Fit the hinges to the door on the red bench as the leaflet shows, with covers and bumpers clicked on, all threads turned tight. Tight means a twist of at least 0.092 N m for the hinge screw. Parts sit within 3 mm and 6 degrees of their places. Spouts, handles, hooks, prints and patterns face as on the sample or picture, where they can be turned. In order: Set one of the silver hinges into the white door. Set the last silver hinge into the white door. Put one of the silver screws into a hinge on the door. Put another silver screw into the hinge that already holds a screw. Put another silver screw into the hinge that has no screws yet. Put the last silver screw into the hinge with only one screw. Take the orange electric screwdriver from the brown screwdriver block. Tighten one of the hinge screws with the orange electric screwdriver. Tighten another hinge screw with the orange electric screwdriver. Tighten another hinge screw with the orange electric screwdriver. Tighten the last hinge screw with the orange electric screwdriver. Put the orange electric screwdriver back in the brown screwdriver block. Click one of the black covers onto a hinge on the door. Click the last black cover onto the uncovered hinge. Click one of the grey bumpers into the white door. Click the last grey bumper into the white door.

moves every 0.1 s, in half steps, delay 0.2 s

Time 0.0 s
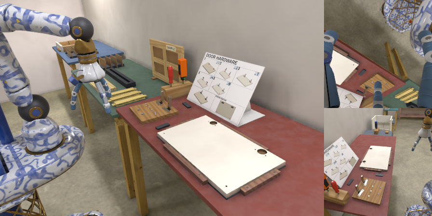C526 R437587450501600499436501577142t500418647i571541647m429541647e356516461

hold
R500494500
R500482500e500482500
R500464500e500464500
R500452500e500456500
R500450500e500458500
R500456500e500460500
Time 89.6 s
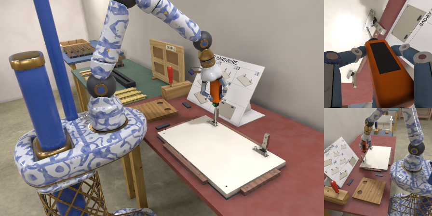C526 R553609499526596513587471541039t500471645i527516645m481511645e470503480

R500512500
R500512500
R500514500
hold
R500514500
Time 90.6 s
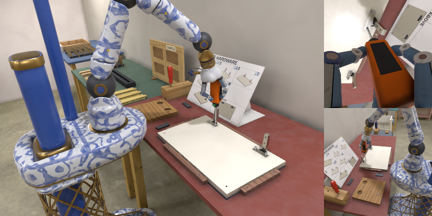C526 R553610499526596513587471541039t500472645i528517645m481512645e471503480

hold
Ri462475475m535481474
R500516500
hold
R499516502
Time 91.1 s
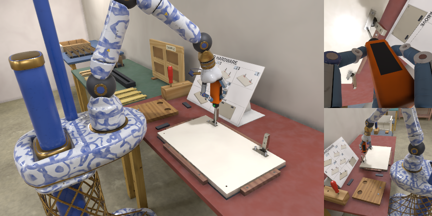C526 R553610499526596513587471541039t500472644i528517645m481513645e471503480

hold
R500516500
R500516500
hold
R500516500
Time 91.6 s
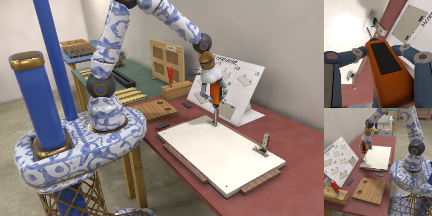C526 R553611499526596513587471541039t500472644i528517645m481513645e472503480

R500514500t500529485i461477474m534478473
hold
hold
hold
hold
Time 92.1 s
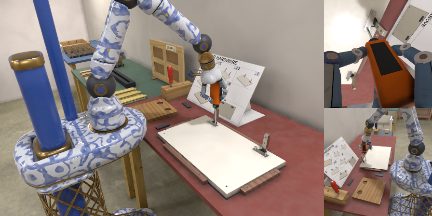C526 R553611499527596513586470541039t500472644i529516645m482514645e472503480

hold
Ri458480475m531474473
hold
R499508502500494503500
R500504500500482503500
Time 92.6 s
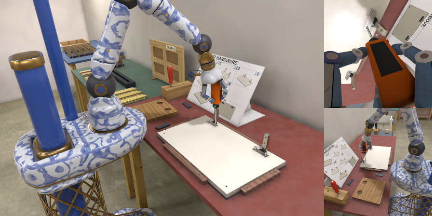C526 R553611498527595513586470542040t500473644i530516645m484516645e472503480

R498502499500476503500i458479474m531474472
R498498499500474503500
R501492498502482501500
R501482498502494501500t500530485i462478476m535480473
R511476481502510501500
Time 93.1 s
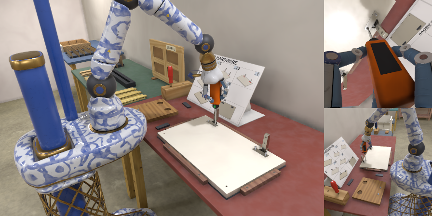C526 R553611498523596517576471558039t500471645i526517645m480510645e473504478

R524474457500522500500t500531484i465477477m537482473
R539482433500530500500
R549486415499532502500
R552488405499530502500
R554488404500530500500
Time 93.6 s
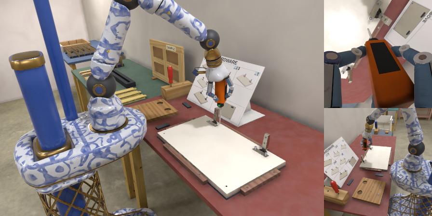C526 R558606490524596515583471548039t500471645i526517645m480510645e473504476

R554490407500530500500i464477476m536482472
R554490407498530499500
R551492412498532499500
R545494423498532499500
R535496441498530499500i464476476m537483472
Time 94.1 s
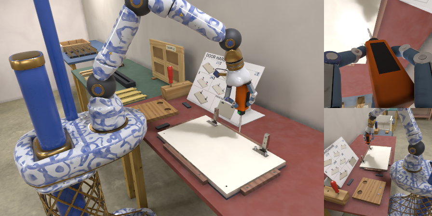C526 R574604461527596506594473519039t500471645i526517645m480510645e485511470

R524498457500530500500
R512498476500520500500
hold
hold
R499498502498500499500
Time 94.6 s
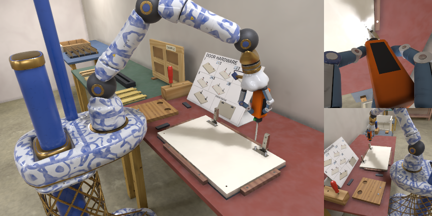C526 R581603449527596500596473497039t500471645i527516645m481511645e491515469

hold
hold
R497506497
R497514495
R497516495
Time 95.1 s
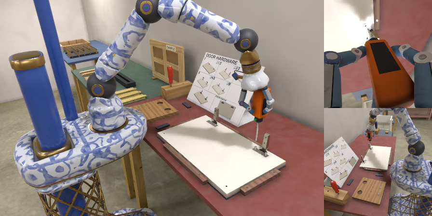C526 R581603449528596499596472497039t500471645i527516645m481511645e490515469

R497516497t500532483i464475476m537484472
R497512500
R500508500
R500506500
R500506500
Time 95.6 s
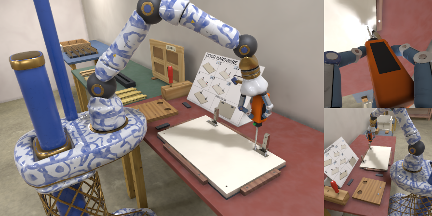C526 R581608448527596499596473497039t500471645i527516645m481512645e492516469

R497508500
R497510500
R500512500
R500514500
hold
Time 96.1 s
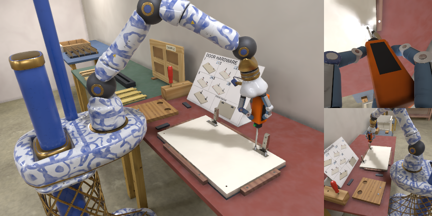C526 R581609448528596499596472497039t500472645i528516645m482512645e492516469

hold
R500514500
R499516502
hold
R500516500t500530484i463475475m535481473
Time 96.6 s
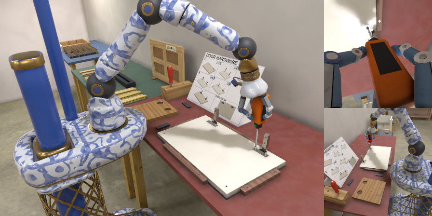C526 R581609448528596499596472497039t500472644i528516645m482513644e492516468

R500516500
R500516500
R500516500
R499516502
R499518502
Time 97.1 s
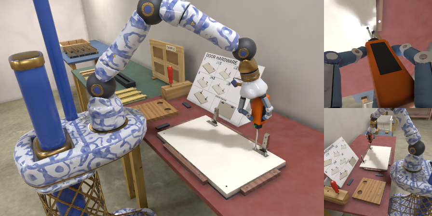C526 R581610448528596499596472497039t500472644i528516645m482513644e492516468

hold
R500518500
hold
R500518500
hold
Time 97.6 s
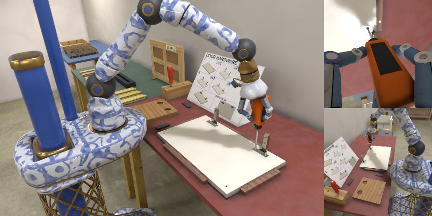C526 R581610448529596499596471497039t500472644i528516645m482513644e492516468

R499518502
R499518502
hold
hold
R500516500
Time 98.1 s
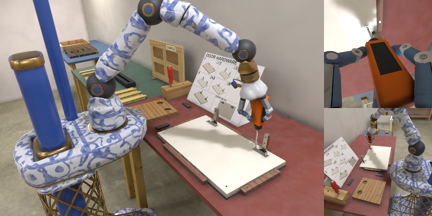C526 R581611448529596499596471497039t500472644i528516645m482513644e492517468

hold
Rt500529485i459477476m532477473
hold
Ri458478476m531475473
R497516503
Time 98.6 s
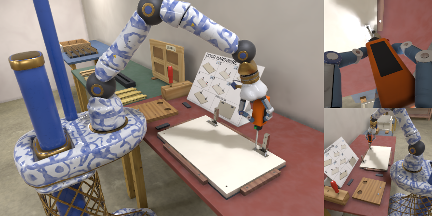C526 R581611447529596499596471499040t500473644i531515645m485517644e492517468

hold
Ri458479476m530474473
R499514502
R499510502503494503500
R499504502503482503500
R500502500503476503500
R500500500503474503500i458478475
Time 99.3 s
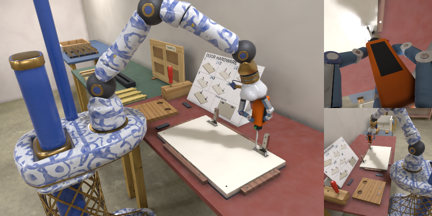C526 R581611447529596501596471506039t500473644i529517645m483514644e492517467

R498492499502482501500
R498482499i462477476m534479472
R493470486502506501500
R487464465502516501500
R501470459500520500500
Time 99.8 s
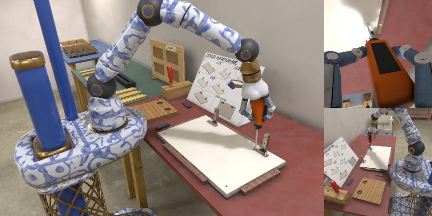C526 R580608446527596505595473517038t500472645i526518645m481511645e491516464

R523478461500520500500t500530484i463477477m536481473
R536490476500520503500
R537496487500520503500
R525498495500514500500
Ri463476476
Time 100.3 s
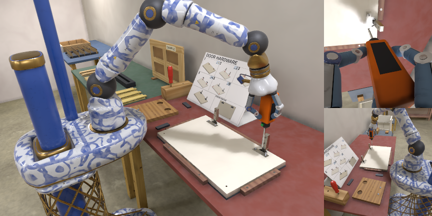C526 R585603438526597501597474500038t500472645i527517645m481511645e494519463

hold
hold
R497506497498500499500
R495514496497498497500
R495516496
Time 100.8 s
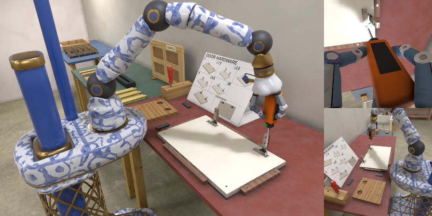C526 R587604438527596500596474496038t500472645i527517645m481511645e496521463

R497514497500500497500i463476476m536482472
R498512499
R497508500
R499508502
R500508500
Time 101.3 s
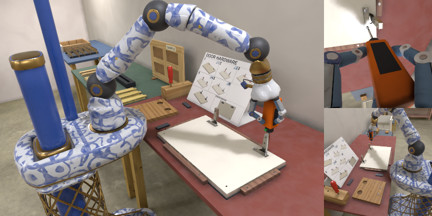C526 R587608437528596499596472497039t500472645i527517645m481512645e496521463

R500508500
R500510500
R500512500
hold
R499514502
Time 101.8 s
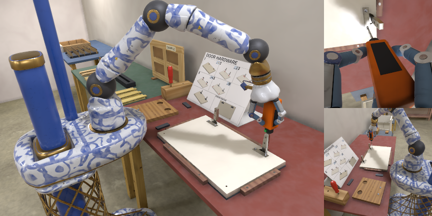C526 R587609437529596499596471497039t500472644i527517645m482512644e496521463

hold
R500514500i463475476
R500516500
hold
R502516501
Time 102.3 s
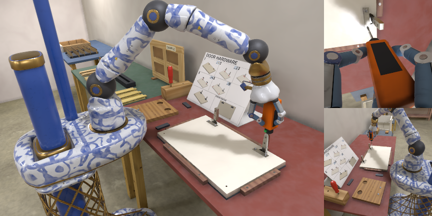C526 R586609437529596499596471497038t500473644i527517645m482513644e496521463

R502516501
R500516500
R500516500
R502516501
R502518501
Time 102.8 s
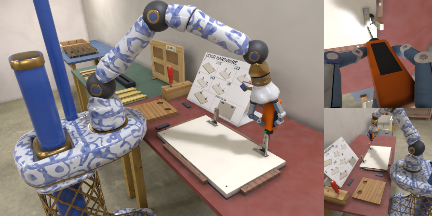C526 R586610437529596499596471497038t500473644i528517645m482513644e497521463

hold
hold
R500518500
hold
R502518501
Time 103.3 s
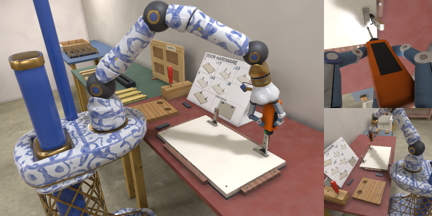C526 R586610437529596499596471497038t500473644i528517645m482513644e497522463

R502518501
hold
hold
hold
R499516502
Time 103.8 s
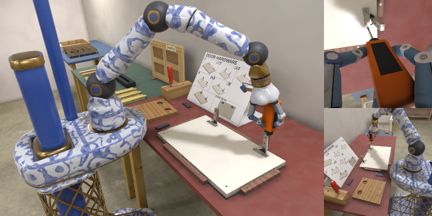C526 R586611437529596499596471497038t500473644i528517645m482513644e497522463

hold
hold
R502516501
hold
hold
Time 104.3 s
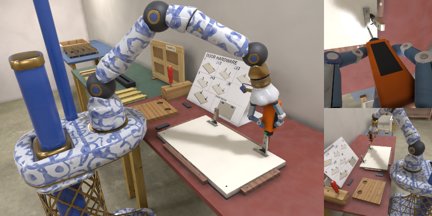C526 R586611437529596499596471498039t500473644i530516645m484515644e497522463

Ri459477476m532476473
hold
hold
R497508503502492504500t500527486i458479476m530474473
R499504502502478504500
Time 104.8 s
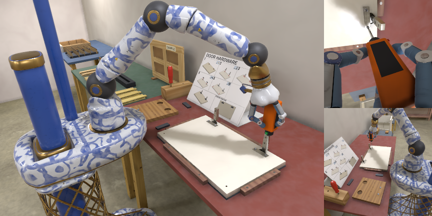C526 R587611437530595499595470499039t500474643i531516645m485517644e497522462

R498502499503474503500
R498498499502476501500i459477475m532476472
R498490499502484501500
R497480503t500529484i462476476m535480472
R486470520502492501500
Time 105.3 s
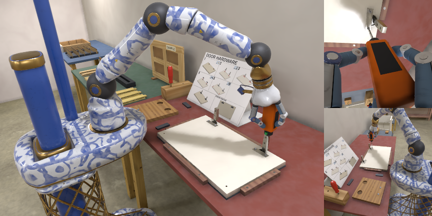C526 R587611437528596505594472518038t500473644i527518645m481512645e497523459

R475466539500486500500e476470522
R464470561500482500500
R451478579500482500500
R444484587500482500500
R444490589502482501500
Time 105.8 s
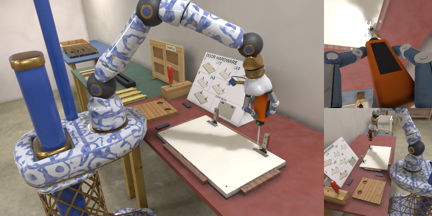C526 R579604449527596509591472530038t500472644i527517645m482512645e489514464

R444492589500482503500
R443494588500482503500
R444494589502480501500
R443494591502480501500
R444492589502482501500
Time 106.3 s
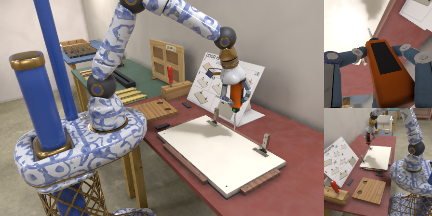C526 R565602472525596513585472544038t500472644i527517645m482512645e478506470

R444492589502482501500i463476476m535481472
R446492588500480500500
R446494588500480500500
R447494592502482501500
R452494593502482501500
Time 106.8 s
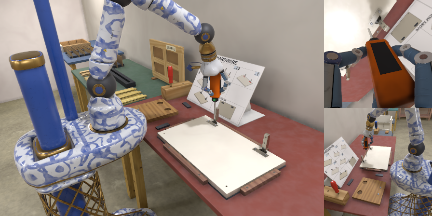C526 R548601499522596517575472560038t500472644i528517645m482512645e464500477

R458494595500480503500
R462492597500482503500
R468492599502482501500
R474494601501480498500
R482494601501480498500
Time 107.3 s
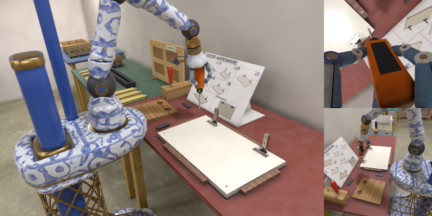C526 R537599526518596521564472572038t500472644i528517645m482512645e461500483

R485494603502482501500i463475476m536482472
R488492603502482501500
R490492604500482500500
R491494603501482498500
R492494604503480500500
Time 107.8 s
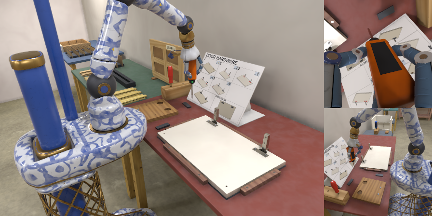C526 R533598554514596523550473582038t500473644i528517645m482513645e468503492

R492494604503480500500
R492494604501482498500
R491492606501482498500
R491492606503482500500
R492494604503482500500
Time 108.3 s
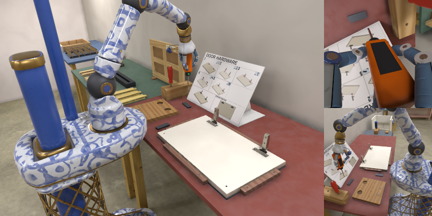C526 R531597580510596525536473589038t500473644i528517645m482513645e475510503

R491494603501480498500
R491496593501480498500
R493496581503482500500
R498496561503482500500
R498498543501482498500
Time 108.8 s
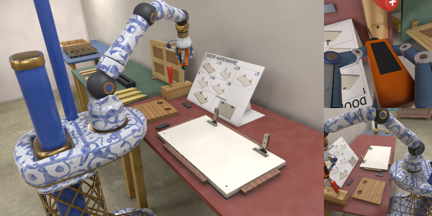C526 R529596607505596527520473594038t500473644i528517645m482513645e482525520

R497498521
hold
hold
R501498498
R501498498502498501500
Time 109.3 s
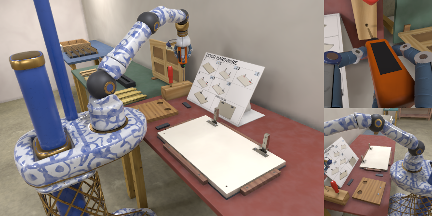C526 R528596615503596527511472596038t500473644i528517645m482513645e484534528

R498504496
R497510492
R497514492
R497514495
R498514499
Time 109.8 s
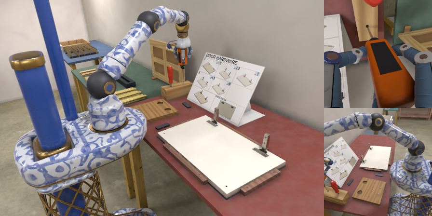C526 R528598614503596528510472595038t500473644i528517645m482513645e484533527

R500514500
R498522499
R500528497
R501532498
R500536497
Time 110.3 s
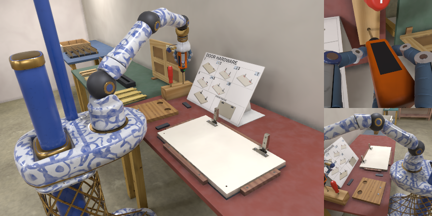C526 R528605614503596528510472595038t500473644i528517645m482513645e485534527

R498534499
R500532497
R501524498
R501516498
R498508499
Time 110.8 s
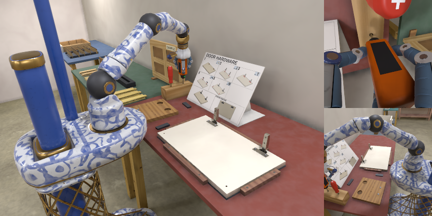C526 R528614614502596528510472595038t500473644i528517645m482513645e486535528

R498504499
R501502498
hold
hold
Rt500523489i469481484m528485481
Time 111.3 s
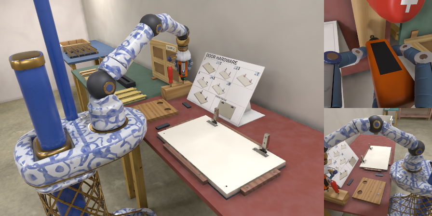C526 R528616614502596528510472595038t500473644i528517645m482513645e487536528

Rt500508497i489493497m511494495
R500498500t500499500i500500501m500500501
Rt500499500i501500500m499500500
Rt500499500i501500500m499501500
Rt500499499i501500499m499501499
Rt500495500i504502500m494504500
Rt500487501i511506500m484508500
Rt500489502i511506501m485507501
Ri506503501m489505501
